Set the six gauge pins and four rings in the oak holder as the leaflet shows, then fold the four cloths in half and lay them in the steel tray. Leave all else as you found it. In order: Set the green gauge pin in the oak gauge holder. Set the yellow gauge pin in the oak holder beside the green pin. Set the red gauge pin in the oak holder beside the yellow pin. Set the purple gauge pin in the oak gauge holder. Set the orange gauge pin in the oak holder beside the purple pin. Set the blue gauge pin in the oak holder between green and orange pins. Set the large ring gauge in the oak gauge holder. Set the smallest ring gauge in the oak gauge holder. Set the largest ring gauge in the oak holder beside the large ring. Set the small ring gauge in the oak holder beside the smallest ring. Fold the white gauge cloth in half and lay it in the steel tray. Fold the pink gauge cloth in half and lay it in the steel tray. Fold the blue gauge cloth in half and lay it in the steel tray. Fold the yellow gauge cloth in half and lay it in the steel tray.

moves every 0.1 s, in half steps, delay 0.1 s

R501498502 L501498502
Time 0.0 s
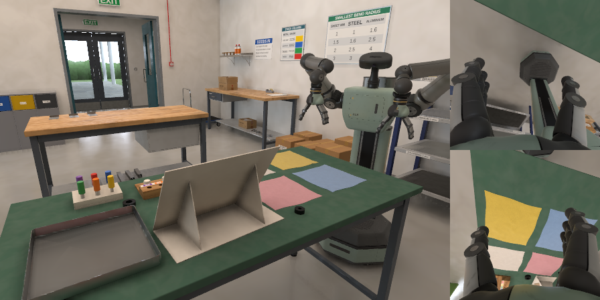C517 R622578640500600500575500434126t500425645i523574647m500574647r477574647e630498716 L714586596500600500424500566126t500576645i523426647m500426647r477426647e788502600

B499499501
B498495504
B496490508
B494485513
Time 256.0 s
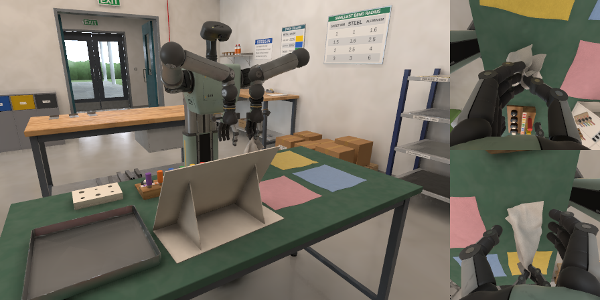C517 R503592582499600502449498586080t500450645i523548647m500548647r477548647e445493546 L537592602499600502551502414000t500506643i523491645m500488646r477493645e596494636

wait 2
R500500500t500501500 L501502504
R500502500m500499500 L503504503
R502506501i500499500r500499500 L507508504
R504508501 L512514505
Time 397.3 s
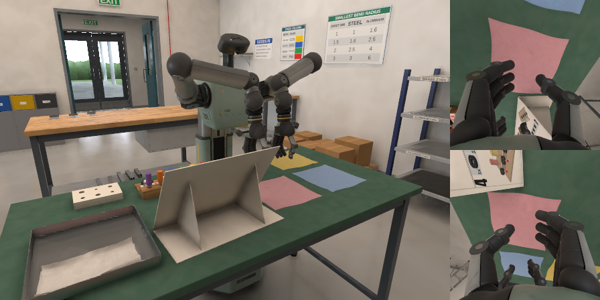C517 R533596524509599488442514580036t500472645i523526647m500526646r477526647e456503527 L566597541508599490559488420036t500528645i523474647m500474647r477474647e602501604

R542522515503508503500 L547532474505508505500
R539522514505508503500 L546532473505506505500
R536524511505506503500 L544532473505506503500
R528524505502504501500 L537532475505506503500
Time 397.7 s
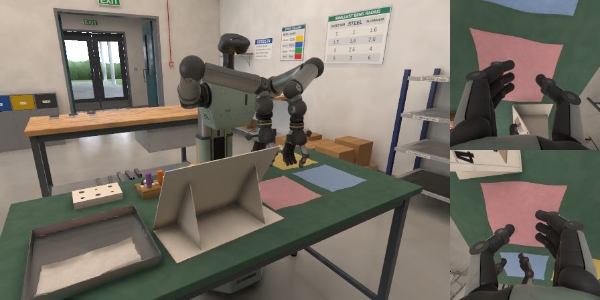C517 R542601527506599491446511583036t500472645i523526647m500526646r477526647e467506526 L577605534503600495555494416036t500528645i523474647m500474647r477474647e604507602

R523522500502504501500 L527528476503504503500
R519522495 L523528477502502501500
R518524489504502501500 L518528476502502501500
R519526480505500503500 L516532477504502501500
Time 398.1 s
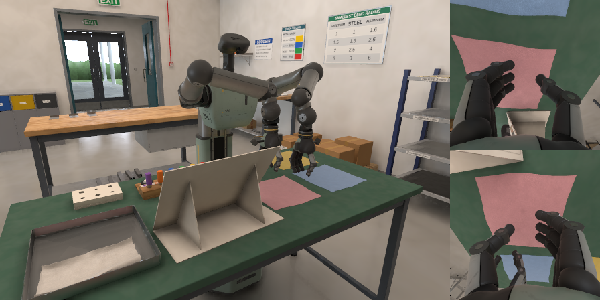C517 R547606526504600493448508585036t500472645i523526647m500526646r477526647e474509526 L583611529501600498552498415036t500528645i523474647m500474647r477474647e603512598

R520528476505500503500e534518503 L518534474502500501500
R523530471e535518505 L518534476503500503500
R525530470502502501500 L516532477
R523528471502502501500 L515530479502502501500
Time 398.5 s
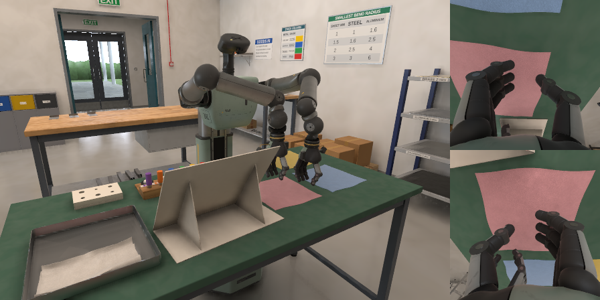C517 R552613519502600497448504585036t500472645i523526647m500526646r477526647e481513527 L587619523499600501552501414036t500528645i523474647m500474647r477474647e598519593

R521526471502500501500 L512528482
R519524472502500501500 L510526483502500499500
R516518477502500501500 L509522487502500499500
R512512484 L506514492
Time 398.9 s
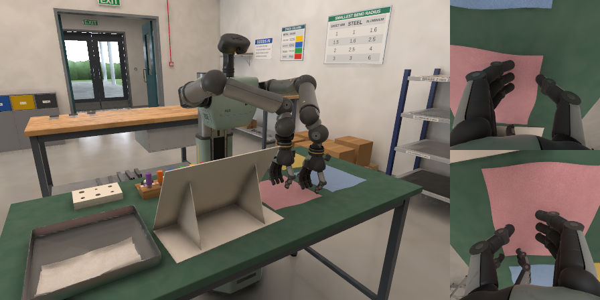C517 R557619513500600499449501586036t500472645i523526647m500526646r477526647e488519528 L590626518498600503551504414036t500528645i523474647m500474647r477474647e593526588

R508508492500500500500 L503508497500500500500
hold
hold
hold
L499502502
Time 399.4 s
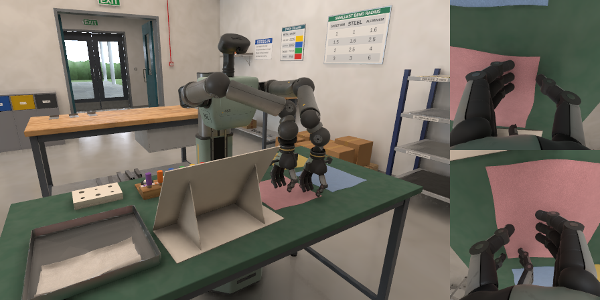C517 R559621511500600500449500586036t500472645i523526647m500526646r477526647e491521529 L590628517498600504551504414036t500528645i523474647m500474647r477474647e590529587

L499506502
L497510503
L497510503
L497508503
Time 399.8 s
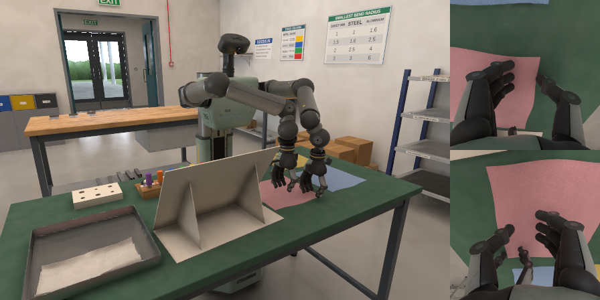C517 R559621511500600500449500586036t500472645i523526647m500526646r477526647e491521529 L590629517498600504551504414036t500528645i523474647m500474647r477474647e590530586

L497506503
hold
hold
Lt500499500i500501500m500501500r500501500
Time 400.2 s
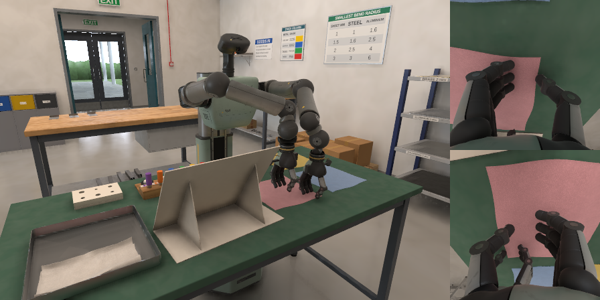C517 R559621511500600500449500586036t500472645i523526647m500526646r477526647e491521529 L590630517498600503551503414036t500527644i523474647m500474647r477474647e590531586

Lt500498500
Lt500493499i500504499m500504499r500504499
Lt500486496i500508498m500508498r500508498
Lt500478492i500512497m500512497r500512497
hold
Lt500509504i500496502m500495502r500496502
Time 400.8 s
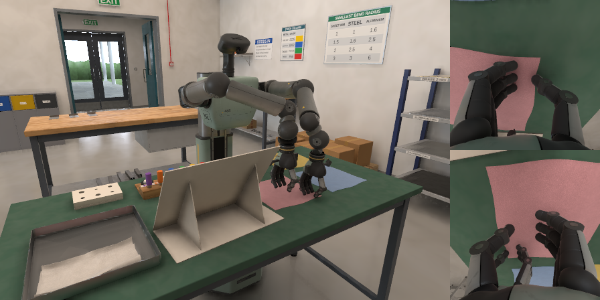C517 R559621511500600500449500586036t500472645i523526647m500526646r477526647e491521529 L590631517498600503551504414018t500517642i523480645m500481645r477481645e590531586

Li500494503m500493503r500494503
Li500493502r500493502
Lt500507503i500494502m500495502r500494502
Lt500506502m500497501
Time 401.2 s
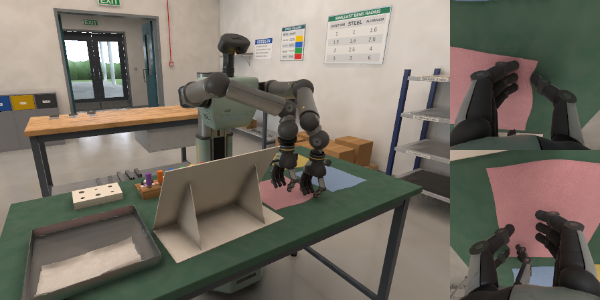C517 R559621511500600500449500586036t500472645i523526647m500526646r477526647e491521529 L590630517498600504551504414022t500519644i523481646m500480646r477481646e589531586

Lt500506502r500498501
Lt500503501i500500501m500501500r500501500
Li500501500m500501500r500502500
Lt500501501r500501500
Lt500497499i500503499m500503499r500503499
Lt500491497i500506498m500506498r500506498
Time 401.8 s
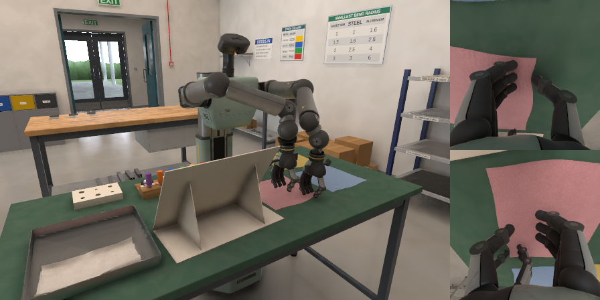C517 R558621511500600500449500586036t500472645i523526647m500526646r477526647e491521529 L590630517498600504551504414024t500520644i523479647m500479647r477479647e589531586

Lt500484494i500510497m500509497r500510497
Lt500480492i500511497m500510497r500511497
Lt500486494
Lt500491497i500507499m500506499r500506499
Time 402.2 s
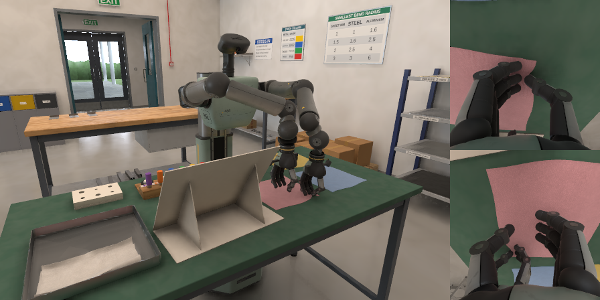C517 R559621511500600500449500586036t500472645i523526647m500526646r477526647e491521529 L590631517498600504551504414000t500506639i523487644m500488644r477488644e589531586

Lt500498501i500503500m500503500r500503500
Lt500503503i500500501m500501501r500500501
Lt500505504r500498502
Lt500505503i500498501m500500501
Lt500505503i500498501r500498501
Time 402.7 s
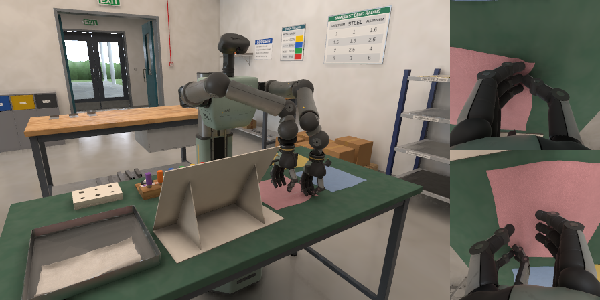C517 R559621511500600500449500586036t500472645i523526647m500526646r477526647e491521529 L590631517498600504551504414000t500505640i523491644m500490645r477491644e589531586

Lt500504502m500499501
Lt500504502i500498501r500497501
Lm500498501
L499500504t500503501i500498501
L498500507t500505501i500496501m500496501r500496501
L496500509501500502500t500507502i500495502m500495502r500494502
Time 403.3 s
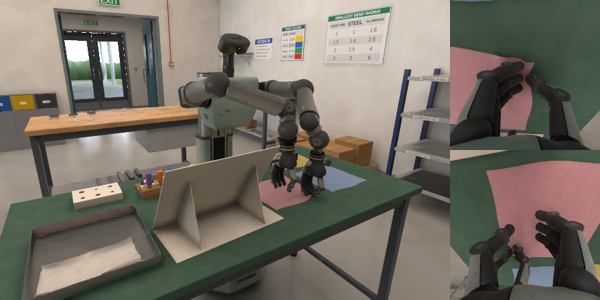C517 R559621511500600500449500586036t500472645i523526647m500526646r477526647e491521529 L590631517498600504551504414002t500510643i523490645m500490645r477490645e590531586

L495500512t500508501i500494501m500493501r500493501
L493500512502500501500t500507502i500495501m500495501r500496501
L494502514t500508502i500494501m500494501r500496501
L493502512t500507501m500497500
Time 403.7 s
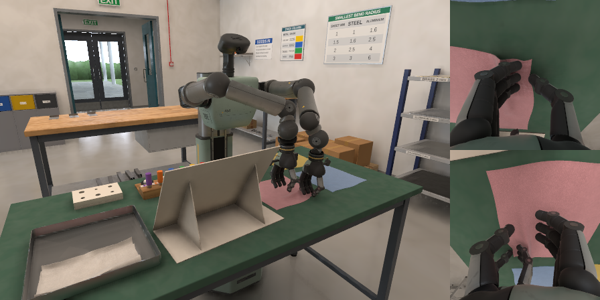C517 R559621511500600500449500586036t500472645i523526647m500526646r477526647e491521529 L589630518497600504551505414014t500516644i523485646m500484646r477484646e591530587

L495502512t500506501i500498500r500498500
hold
hold
hold
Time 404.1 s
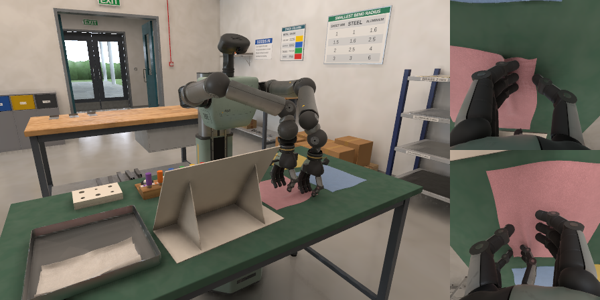C517 R559621511500600500449500586036t500472645i523526647m500526646r477526647e491521529 L588630520497600504551505414023t500522645i523482647m500481646r477482647e592529587

L499500504t500503500i500499500m500499500r500498500
L499494502500500500500t500504500i500497500m500498500r500497500
L500486500498500499500m500498500
L502480499495500497500t500501500m500498500e502498501
R499498502 Lt500498500e504510501
Le501522498
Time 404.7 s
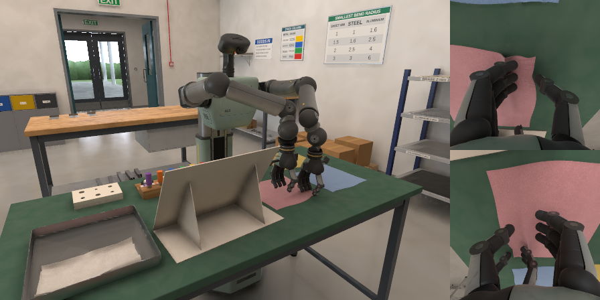C517 R559621511500600500449500586036t500472645i523526647m500526646r477526647e491521529 L588628519498600503551503414028t500525645i523479647m500480646r477479647e593528588

L499498502t500499500i500499500m500498500r500499500
L500494500e499516496
L500490500498500499500m500499500r500499500e502508499
L501492502t500503500i500497500m500497500r500496500
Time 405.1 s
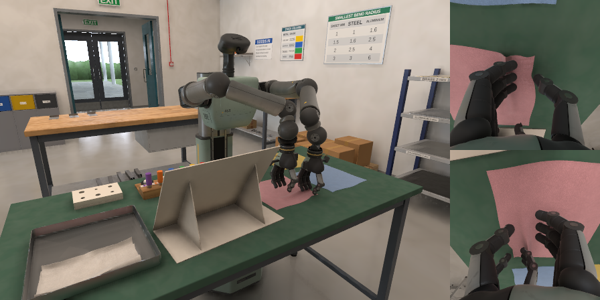C517 R559621511500600500449500586036t500472645i523526647m500526646r477526647e491521529 L588627519498600502551503414028t500524645i523478647m500478646r477478647e595531588

L499494504t500501500i500499500m500499500r500499500
L499496504498500499500t500504500i500496500m500497500r500496500
Lt500505500i500495500m500496500r500496500
L499498502i500496500
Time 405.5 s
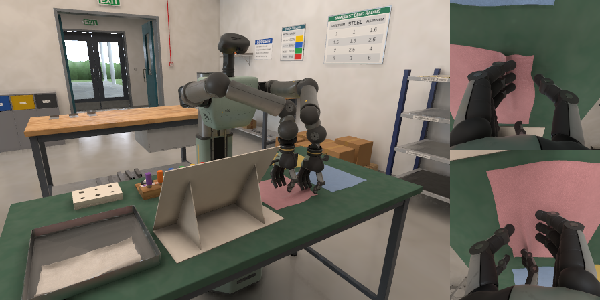C517 R559621511500600500449500586036t500472645i523526647m500526646r477526647e491521529 L589626519499600501551501414032t500525645i523476647m500476647r477476647e596530589

hold
hold
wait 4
L497498503
hold
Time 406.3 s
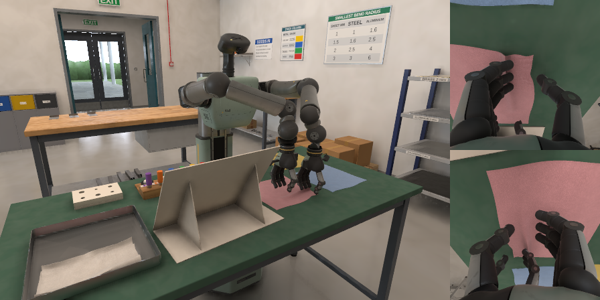C517 R559621511500600500449500586036t500472645i523526647m500526646r477526647e491521529 L589626519500600500551501414040t500530645i523472647m500472647r477472647e596530589

hold
hold
L498502507t500499500i500501500r500501500
L494506510t500494498i500503499m500502499r500503499
L493508512t500498500i500502500m500501500r500502500
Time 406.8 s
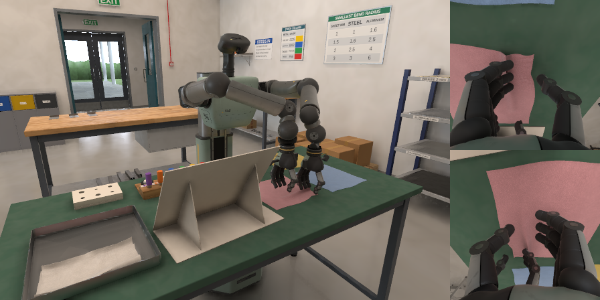C517 R559621511500600500449500586036t500472645i523526647m500526646r477526647e491521529 L588626519500600500551501414040t500530645i523472647m500472647r477472647e596530589

L495510512t500498500i500501500r500501500
L496510509t500490498i500505499m500505499r500505499
L497510505t500499500i500501500m500501500r500501500
L499512504t500498500i500501500r500501500
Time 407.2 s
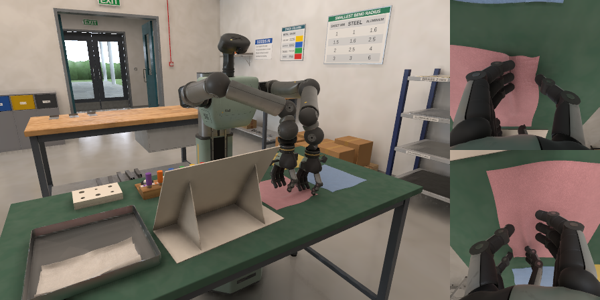C517 R559621511500600500449500586036t500472645i523526647m500526646r477526647e491521529 L587628521500600500551501414033t500525645i523476646m500475646r477475646e598531590

L501512502t500503501m500500501
L501508502
L499508502
Lt500503501i500500501
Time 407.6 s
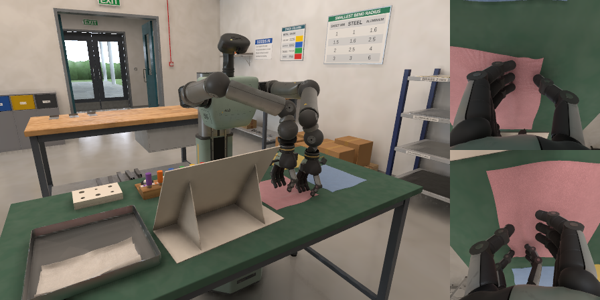C517 R558621511500600500449500586036t500472645i523526647m500526646r477526647e491521529 L587630521500600500551501414031t500524644i523476646m500475646r477476646e598532590

Lm500501501
L501508502t500503501i500499501
Lm500502500r500500501
Lt500501501i500500501r500501501
Lt500498500i500501500r500501500
Lt500494498i500503499m500504499r500503499
L499508504t500489496i500506498m500507498r500506498
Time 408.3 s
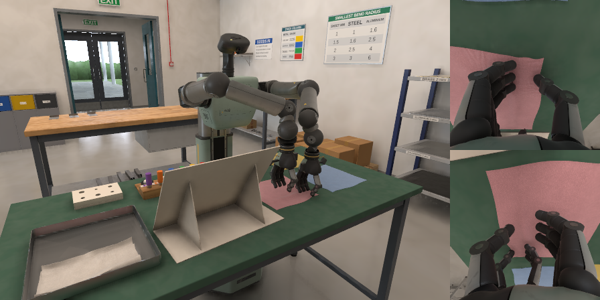C517 R558621511500600500449500586036t500472645i523526647m500526646r477526647e491521529 L587630521500600501551501414030t500524645i523477647m500476647r477477647e597532590

L499508504500500500500t500486495i500508498m500509498r500508498
L499506504t500485495i500509498m500510498r500509498
L499506504500500500500t500487495i500510498m500511498r500509498
L499506504501500502500t500491497r500506499
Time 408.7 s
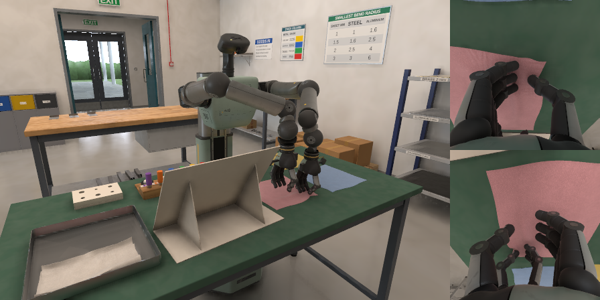C517 R559621511500600500449500586036t500472645i523526647m500526646r477526647e491521529 L586631522499600502551502414012t500509640i523484644m500480645r477485644e598532590

L497506505502500501500t500497500i500504500
Lt500502503i500501501m500507500r500501501
L499504502t500505503i500499501m500505500r500499501
L499504504500500500500t500506503i500497501m500503500r500498501
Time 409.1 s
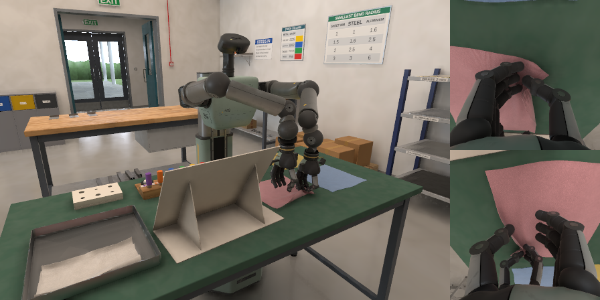C517 R559621511500600500449500586036t500472645i523526647m500526646r477526647e491521529 L586631523498600504551504414003t500505639i523490644m500484645r477489644e597533590

Lt500509504i500495502m500501501r500496502
Lt500511504i500494502m500499502r500495502
Lt500510504m500498502
Lt500510504i500494502r500495502
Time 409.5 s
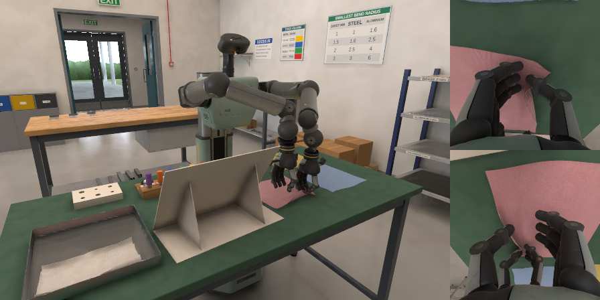C517 R559621511500600500449500586036t500472645i523526647m500526646r477526647e491521529 L586631523498600504551505414008t500511642i523488645m500485645r477487645e597532590

Lt500511504i500495502r500495502
Lt500512504i500495502m500497502r500495502
Lt500513504i500495502r500495502
Lt500513504i500495502r500495502
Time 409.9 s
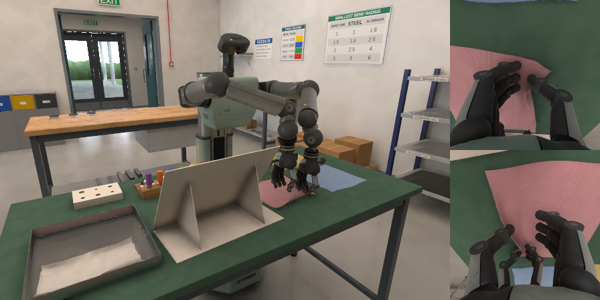C517 R559621511500600500449500586036t500472645i523526647m500526646r477526647e491521529 L586630523498600504551504414011t500513643i523485646m500485646r477485646e597532590

Lt500514504i500495502m500496502r500495502
Lt500514504i500495502
Lt500515504m500495501r500495501
Lt500515504i500495501r500495501
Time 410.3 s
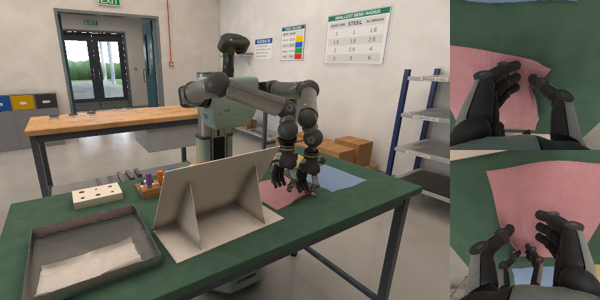C517 R559621511500600500449500586036t500472645i523526647m500526646r477526647e491521529 L586630523498600504551504414013t500515644i523484647m500485647r477484647e597532590

hold
Lt500515504
Lt500515504
L500506500t500516504i500496501m500498500
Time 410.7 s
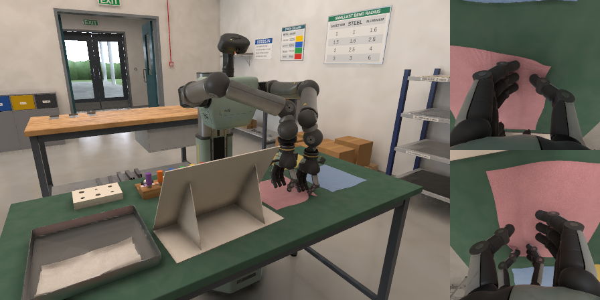C517 R558621511500600500449500586036t500472645i523526647m500526646r477526647e491521529 L586630523498600503551504414018t500517644i523482647m500482647r477482647e597532590

L502502499t500516504
L503496497t500517504m500499500r500497500
L505492495i500499500m500501500r500500499
L507490494t500514501i500500499m500500499
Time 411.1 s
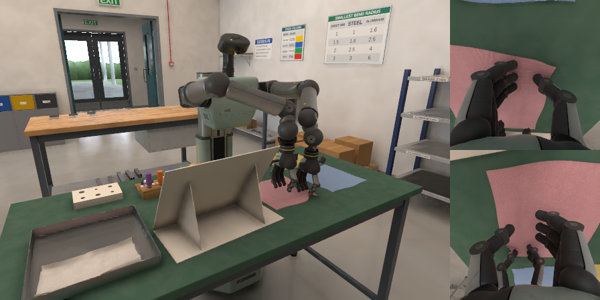C517 R559621511500600500449500586036t500472645i523526647m500526646r477526647e491521529 L586629523498600504551504414028t500526647i523479648m500480647r477479647e597532590

L505490495t500508500i500501499
L502492493t500500499i500499499m500497500r500498500
L504494491t500491498
L506496492t500492498i500497500m500496500r500496500
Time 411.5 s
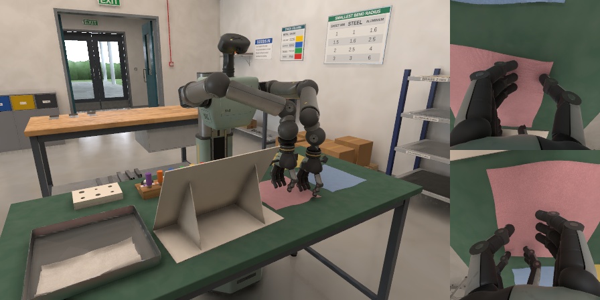C517 R559621511500600500449500586036t500472645i523526647m500526646r477526647e491521529 L587628520498600504551504414036t500532647i523479647m500479647r477479647e595532588

L506496492501500502500t500494498
L505496495t500499499i500496500m500496500r500496500
L501496498
L502498499
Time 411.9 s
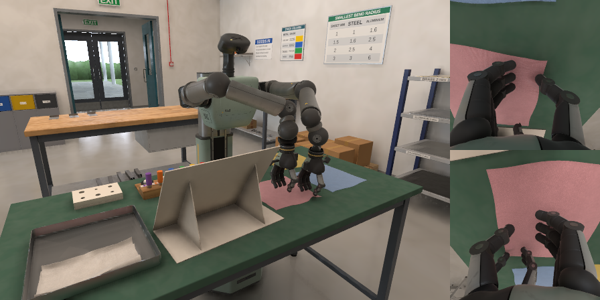C517 R559621511500600500449500586036t500472645i523526647m500526646r477526647e491521529 L589627518497600504551505414035t500527645i523475647m500475647r477475647e592532587

hold
hold
hold
L498500499
L498500492499500498500
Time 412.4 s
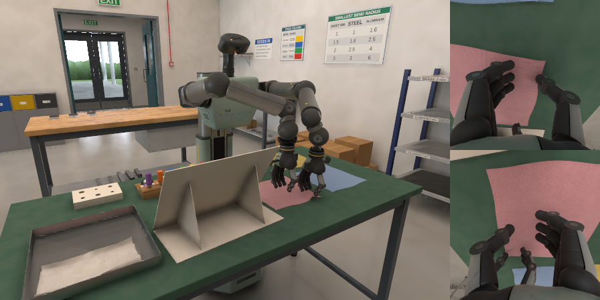C517 R559621511500600500449500586036t500472645i523526647m500526646r477526647e491521529 L589628518497600504551505414036t500528645i523474647m500474647r477474647e592532587

L497502488
L499504490e470526483
L499506496e478526489
L499508502e486520494
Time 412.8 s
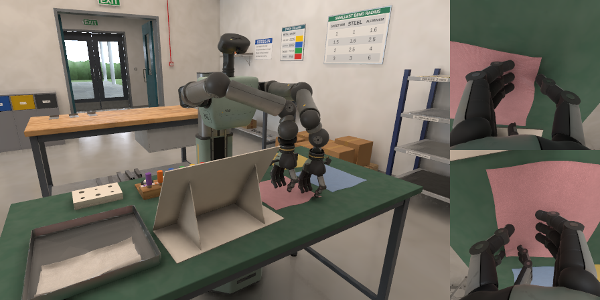C517 R559621511500600500449500586036t500472645i523526647m500526646r477526647e491521529 L589628515498600504551505414036t500528645i523474647m500474647r477474647e587535585

L499508504e490516494
L499508504e490516494
L500506506e493512496
L498506507e492514494
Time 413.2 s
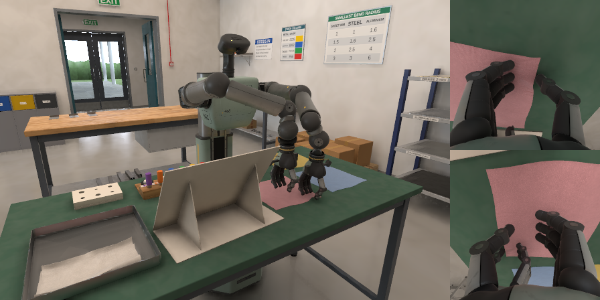C517 R559621511500600500449500586036t500472645i523526647m500526646r477526647e491521529 L589630515498600504551504414035t500527645i523474647m500474647r477474647e587538584

hold
hold
hold
Lt500499500i500501500m500501500r500501500
Lt500496499i500502499m500503499r500503499
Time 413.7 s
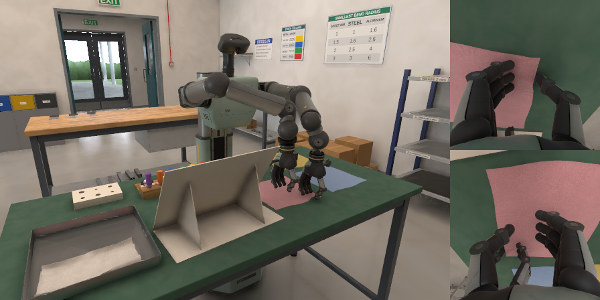C517 R559621511500600500449500586036t500472645i523526647m500526646r477526647e491521529 L589630515498600503551504414035t500527645i523474647m500474647r477474647e587538584

L496506509502500501500t500489497i500506498m500506498r500507498
L495508512t500482494i500510497m500509497r500510497
L494506514505500503500t500476491i500512497m500511497r500512497
L494504514t500480492i500510498m500510498r500510498
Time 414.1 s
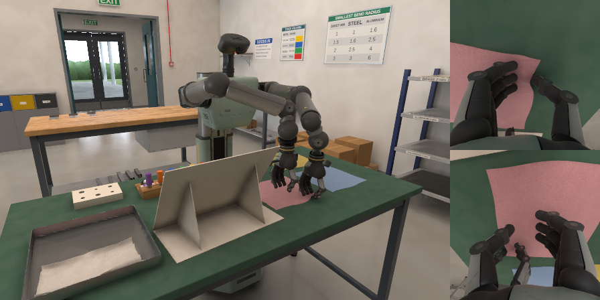C517 R559621511500600500449500586036t500472645i523526647m500526646r477526647e491521529 L589631515498600504551505414018t500517642i523481644m500481644r477482645e587538584

L496502509502500501500t500487496i500508499m500508499r500508499
L497502511502500501500t500496500r500504500
L496502509502500501500t500503503i500501501m500503501r500501501
L497502511502500501500t500504503m500502501e486518496
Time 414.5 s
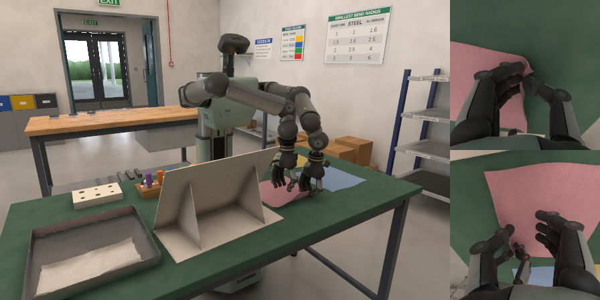C517 R559621511500600500449500586036t500472645i523526647m500526646r477526647e491521529 L588631516496600506551507414000t500505638i523489643m500487644r477490643e586539584

L497502511502500501500t500506504i500498502m500500501r500497502e486518496
L497504511t500508504i500496502m500497502r500496502
Lt500510505i500495503m500495503r500494503
L496504509502500501500t500509504i500494503m500494503
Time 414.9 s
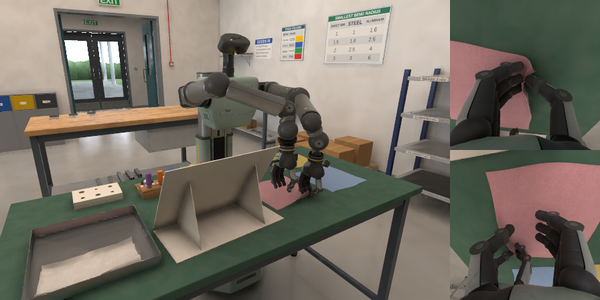C517 R559621511500600500449500586036t500472645i523526647m500526646r477526647e491521529 L587631517496600507551509414003t500510641i523489644m500489644r477489644e585540584

Lt500510504i500494502m500493502r500493502
Lt500511504i500494502m500494502r500494502
Lt500512505i500494502m500494502r500494502
Lt500513505
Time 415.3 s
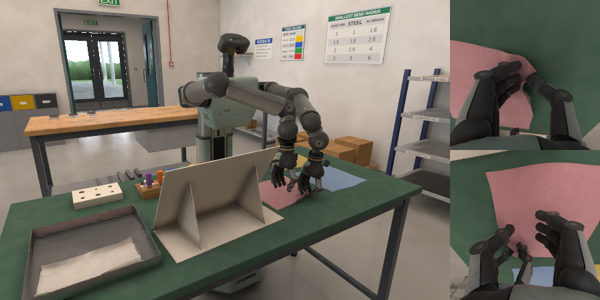C517 R558621511500600500449500586036t500472645i523526647m500526646r477526647e491521529 L587631517495600508551510414009t500512642i523485646m500485646r477485646e584540583

Lt500514505i500495502
Lt500515505
Lt500516505
Lt500517505m500498500
Lt500518505
Lt500519505i500498501r500499500
Lt500519505i500498500m500501500
